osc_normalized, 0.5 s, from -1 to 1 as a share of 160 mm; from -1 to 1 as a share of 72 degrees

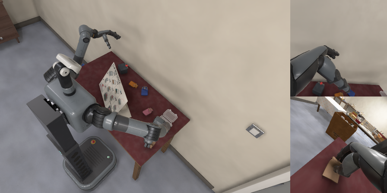R 334 -433 21, 0 -4 -100, -100 -8 0, 17, tips 17 31 123, 25 64 124, 6 64 124, -13 41 59. L 572 199 507, 25 -75 -62, -97 -19 -16, 96, tips 17 13 122, 29 -106 123, 6 -107 125, -18 -107 121. Base. Camera -212 -679 1476, 48 32 -81, 66 -74 10

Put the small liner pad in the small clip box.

[-0.003, -0.001, 0.197, 0.000, 0.000, 0.000, 0.65, 0.000, 0.000, 0.000, 0.000, 0.000, 0.000, 0.000, -0.007, 0.004, 0.000, -0.003, 0.018, 0.000, 0.000, 0.000, 0.000, 0.000, 0.000, -1.00, 0.000, 0.000, 0.000, 0.000, 0.000, 0.000, 0.000, 0.000, 0.000, 0.000, 0.000, 0.000, 0.000, 0.000, 0.000]
